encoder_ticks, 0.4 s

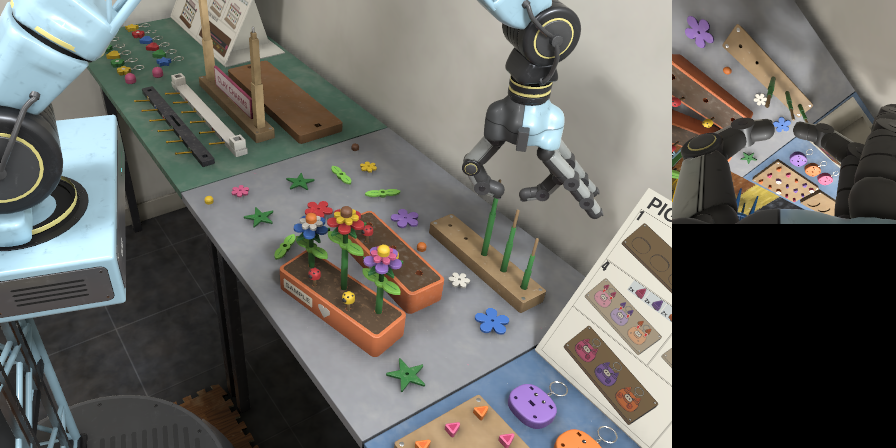R joints -9 39 -11 96 7 44 25, 771 1 182, 3 -4 -100, 87 -49 5, 22, tips 0 -24 158, 30 123 159, 0 22 160, -30 125 157. Torso joints 497. Camera 276 -736 794, 21 75 -63, 97 -25 2
1947,2489,1924,3142,2123,2550,2336,22,0,-24,158,30,123,159,0,22,160,-30,125,157,497

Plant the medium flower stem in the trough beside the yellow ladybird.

1965,2499,1930,3127,2132,2542,2321,22,0,-24,158,30,126,156,0,22,160,-30,124,156,497
